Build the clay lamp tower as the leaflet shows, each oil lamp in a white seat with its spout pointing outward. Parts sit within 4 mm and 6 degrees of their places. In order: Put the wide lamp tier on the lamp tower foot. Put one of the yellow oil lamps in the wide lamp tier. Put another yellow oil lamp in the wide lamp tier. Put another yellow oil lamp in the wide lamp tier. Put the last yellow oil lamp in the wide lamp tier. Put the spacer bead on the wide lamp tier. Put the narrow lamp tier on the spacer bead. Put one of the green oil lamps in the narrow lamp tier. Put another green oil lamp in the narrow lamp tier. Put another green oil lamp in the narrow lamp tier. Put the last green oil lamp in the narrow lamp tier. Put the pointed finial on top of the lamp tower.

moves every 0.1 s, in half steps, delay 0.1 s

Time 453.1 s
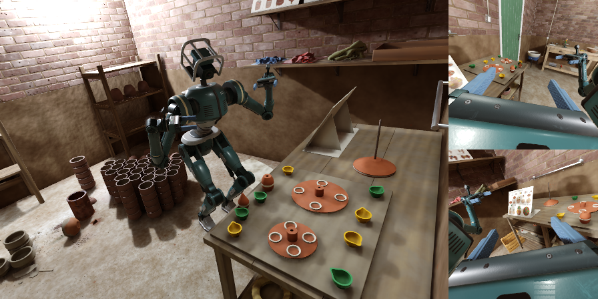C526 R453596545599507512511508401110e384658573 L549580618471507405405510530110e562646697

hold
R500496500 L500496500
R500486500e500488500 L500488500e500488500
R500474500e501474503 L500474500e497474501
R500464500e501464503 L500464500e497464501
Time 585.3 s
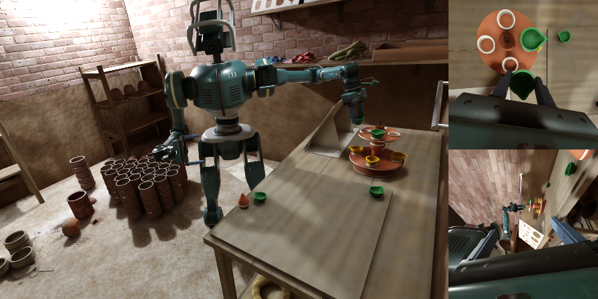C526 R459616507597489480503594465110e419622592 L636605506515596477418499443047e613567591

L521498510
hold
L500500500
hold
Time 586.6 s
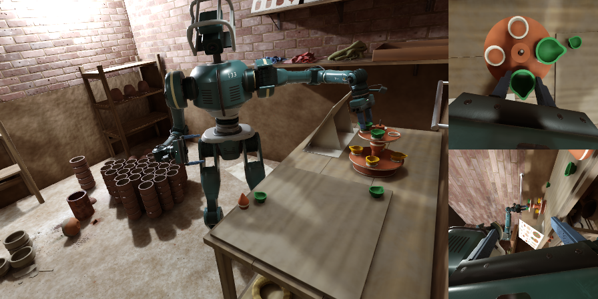C526 R459616507597489480503594465110e419622592 L644614506517596476418500443047e613568591

L500508500
hold
hold
L500500500500502500516
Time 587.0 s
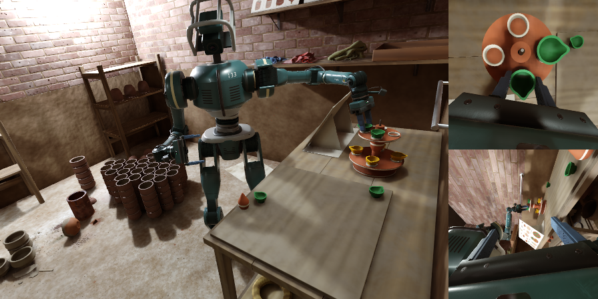C526 R459616507597489480503594465110e419622592 L644616506517596476418500443047e613568591

hold
hold
hold
L500496500
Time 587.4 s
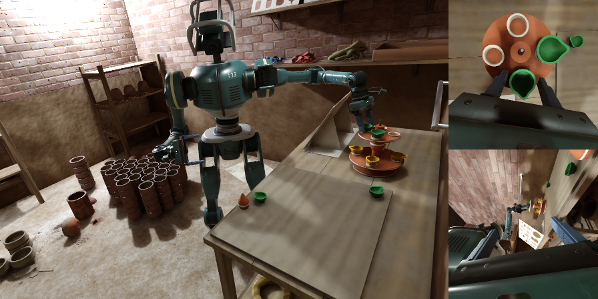C526 R459616507597489480503594465110e419622592 L644616506517596476418500443063e613568591

L498478502
L493460507
L479456528e486506522
L465462544e476514535
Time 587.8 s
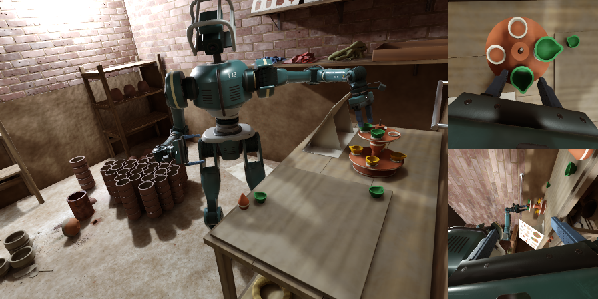C526 R459616507597489480503594465110e419622592 L642610507517596476418500443063e613567591

L441480531500496500500e479506528
L419498499502494500505e493500511
L415514459502494502500e518494478
L420526428500494502500e538488443
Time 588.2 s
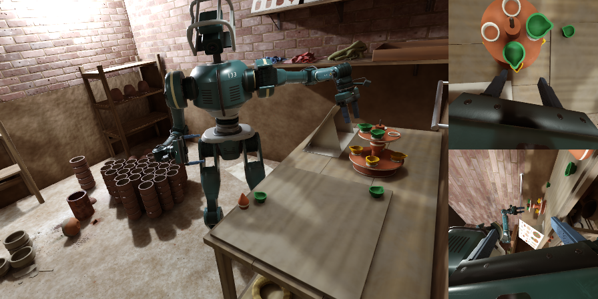C526 R459616507597489480503594465110e419622592 L628606510518596477419501441067e609569597

L422534416500492502500e547480416
L424532412500492500500e547474400
L424532414500494500500e542468391
L422534416500492502500e533468382
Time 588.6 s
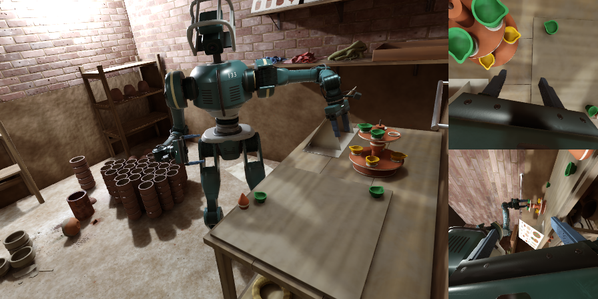C526 R459616507597489480503594465110e419622592 L611614492519596478423501436068e618564580

L417538423500492502500
L412536429498492502500
L405536438498492502500
L399536445498492500500
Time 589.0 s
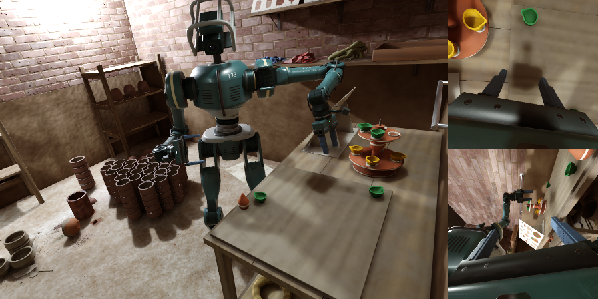C526 R459616507597489480503594465110e419622592 L592622475519596480427500432068e623557551

L396538451500492500500e467480365
L394538455500492502500e453484368
L393538462500492502500
L392538466500492502500
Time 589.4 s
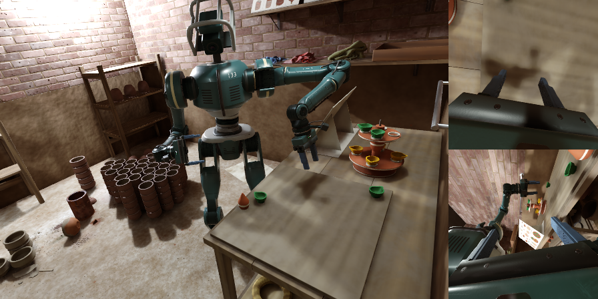C526 R459616507597489480503594465110e419622592 L569631465521596481431501427068e616553521

L390538470498492502500
L388538474498492502500e415524407
L389538478500492502500e410526417
L389536480500492502500e406528428
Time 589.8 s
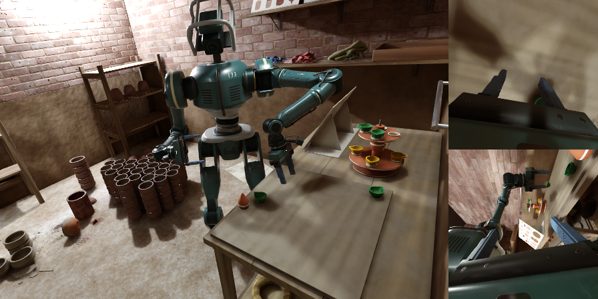C526 R459616507597489480503594465110e419622592 L544640459521596482436500423068e599556497

L398534483500492502500e409526442
L410530488500494502500e417530457
L433522493500496500500e439522473
L457514495
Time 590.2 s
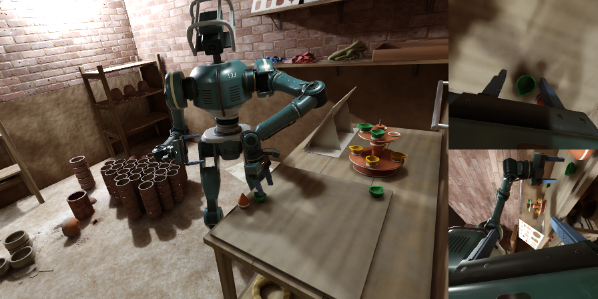C526 R459616507597489480503594465110e419622592 L523647456522596484441500419068e579563484

L480508498
L494500499
hold
hold
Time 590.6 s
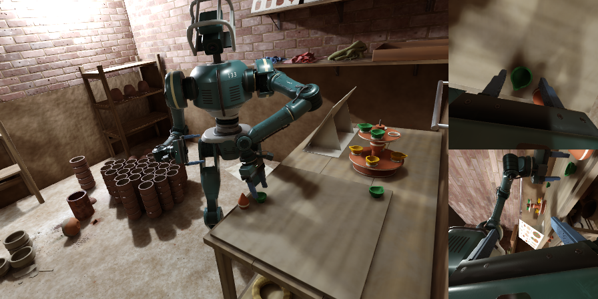C526 R459616507597489480503594465110e419622592 L519648455522596484441500419068e573565482

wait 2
L504516500
L506530501498498502500
L504530502
L502524500500500500500
